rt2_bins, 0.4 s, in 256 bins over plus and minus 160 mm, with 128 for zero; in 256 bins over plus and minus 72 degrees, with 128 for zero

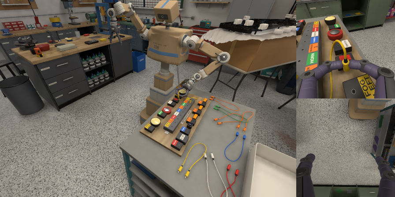R 430 -291 1222, 2 0 -100, 0 100 0, 126, tips 0 -74 146, 0 74 147. L 387 383 897, 88 -20 -43, -23 -97 -2, 8, tips 0 13 130, 0 -11 130. Base. Camera 1253 746 1551, -63 -50 -60, -62 78 0

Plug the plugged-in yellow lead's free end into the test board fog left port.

0 128 128 128 128 128 128 0 128 128 128 128 128 128 129 128 124 128 128 128 255 128 128 128 128 128 128 128 128 128
